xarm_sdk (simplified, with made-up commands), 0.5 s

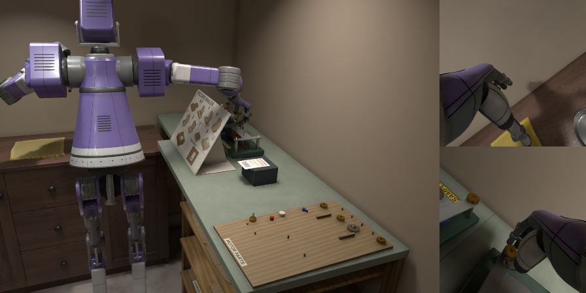R 239 -669 110, -1 0 -100, 24 -97 0, 24, tips 15 28 124, 24 66 125, 6 67 125, -10 43 56. L 495 175 245, 0 0 -100, -100 0 0, 96, tips 15 12 123, 21 -106 124, 4 -106 125, -13 -107 122. Base. Camera -1455 -59 725, 88 -26 -39, -27 -96 4
right.set_servo_cartesian([238.7, -669.2, 109.9, -179.8, 0.4, 13.7])
right.set_gripper_position(212)
right.move_thumb(15.2, 27.5, 123.9)
right.move_index(23.7, 66.0, 125.1)
right.move_middle(5.8, 66.9, 125.0)
right.move_ring(-9.9, 42.8, 55.6)
left.set_servo_cartesian([495.3, 175.1, 245.4, 180.0, 0.0, -90.0])
left.set_gripper_position(850)
left.move_thumb(15.0, 12.0, 123.1)
left.move_index(21.1, -105.7, 124.2)
left.move_middle(4.0, -106.2, 125.3)
left.move_ring(-12.5, -106.9, 121.5)
base.move(0.0, 0.0, 0.0)

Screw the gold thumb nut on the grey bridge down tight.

right.set_servo_cartesian([238.8, -669.3, 109.2, -180.0, -0.1, 19.8])
right.set_gripper_position(35)
right.move_thumb(16.3, 42.2, 120.4)
right.move_index(22.9, 59.1, 123.4)
right.move_middle(6.2, 60.1, 123.0)
right.move_ring(-9.8, 40.7, 62.5)
left.set_servo_cartesian([495.6, 175.1, 245.3, 180.0, 0.0, -90.0])
base.move(-0.1, 0.1, 0.0)
